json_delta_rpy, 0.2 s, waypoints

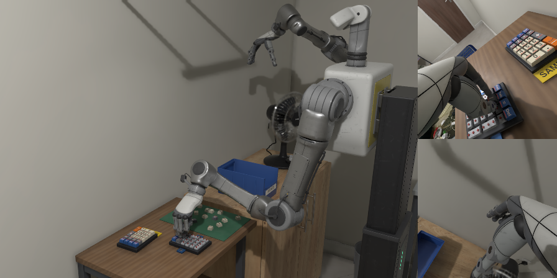R 535 -257 1382, 0 0 -100, 100 -6 0, 104, tips 9 -10 133, 25 112 135, 7 113 135, -11 113 131. L 498 388 844, 0 0 -100, 2 -100 0, 6, tips 16 -34 134, 17 -65 135, 7 -48 74, -11 -44 65. Base. Camera -365 1536 1647, 52 -80 -30, -83 -55 1

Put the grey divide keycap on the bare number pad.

{"right": {"position": {"x": 0.1, "y": 0.1, "z": 0.0}, "thumb": {"thumb_x": 0.0, "thumb_y": 0.1, "thumb_z": 0.0}, "index": {"index_x": 0.0, "index_y": -0.1, "index_z": 0.0}, "middle": {"middle_x": 0.0, "middle_y": -0.1, "middle_z": 0.0}, "ring": {"ring_x": 0.0, "ring_y": -0.1, "ring_z": 0.0}}, "left": {"position": {"x": -0.1, "y": 0.1, "z": -1.1}, "rotation": {"roll": -0.1, "pitch": 0.1, "yaw": 0.0}, "grip": 0.06, "thumb": {"thumb_x": 0.1, "thumb_y": 0.4, "thumb_z": 0.0}, "index": {"index_x": 0.0, "index_y": -2.0, "index_z": 0.0}, "middle": {"middle_x": -0.1, "middle_y": 0.0, "middle_z": 0.5}, "ring": {"ring_x": 0.0, "ring_y": -0.1, "ring_z": 0.6}}, "base": {"forward": -0.1, "left": 0.0, "turn_left": 0.0}}
